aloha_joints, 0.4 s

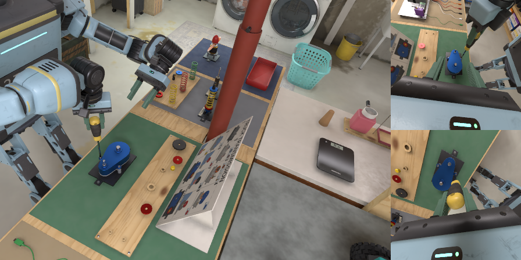R joints 118 21 -100 108 -77 81 135, 388 -43 217, 1 0 -100, -77 -64 -1, 32. L joints 69 31 -36 96 -78 89 -45, 468 89 269, -13 -78 -61, -99 16 0, 55. Torso joints 499. Base. Camera 841 -521 884, -17 68 -71, 91 39 16
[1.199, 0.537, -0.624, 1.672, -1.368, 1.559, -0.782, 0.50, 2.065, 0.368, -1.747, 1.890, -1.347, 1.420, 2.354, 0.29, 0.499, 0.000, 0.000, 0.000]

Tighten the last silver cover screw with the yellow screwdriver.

[1.204, 0.537, -0.623, 1.676, -1.367, 1.560, -0.778, 0.50, 2.037, 0.369, -1.698, 1.881, -1.355, 1.478, 1.608, 0.00, 0.498, 0.000, 0.000, -0.001]
